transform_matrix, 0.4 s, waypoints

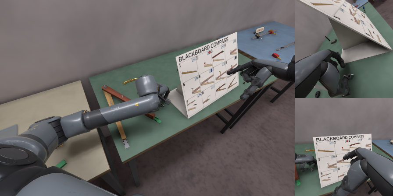R 563 -153 244, -12 49 -87, 97 25 1, 71, tips 17 -13 122, 29 105 124, 6 44 75, -13 40 67. L 573 111 33, 4 -2 -100, -98 19 -4, 17, tips 17 -23 108, 26 -70 109, 6 -44 75, -13 -40 67. Base. Head 19 49. Camera 124 26 570, 62 22 -75, 33 -94 0
right matrix: -0.225 0.967 -0.117 0.563 0.835 0.253 0.488 -0.153 0.502 0.012 -0.865 0.244; gripper: 0.071; thumb: 0.017 -0.013 0.122; index: 0.029 0.105 0.124; middle: 0.006 0.044 0.075; ring: -0.013 0.040 0.067
left matrix: -0.194 -0.980 0.040 0.573 -0.981 0.193 -0.021 0.111 0.013 -0.043 -0.999 0.033; gripper: 0.017; thumb: 0.017 -0.023 0.108; index: 0.026 -0.070 0.109; middle: 0.006 -0.044 0.075; ring: -0.013 -0.040 0.067
base: 0.000 0.000 0.000
head: 0.340 0.847

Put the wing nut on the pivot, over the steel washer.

right matrix: -0.225 0.967 -0.116 0.563 0.836 0.253 0.487 -0.153 0.501 0.013 -0.866 0.244; gripper: 0.070; ring: -0.013 0.040 0.066
left matrix: -0.194 -0.980 0.039 0.575 -0.981 0.193 -0.021 0.111 0.013 -0.042 -0.999 0.006; gripper: 0.014; thumb: 0.018 -0.026 0.107; index: 0.026 -0.067 0.109; middle: 0.006 -0.044 0.074; ring: -0.013 -0.040 0.066
base: 0.000 0.000 -0.001
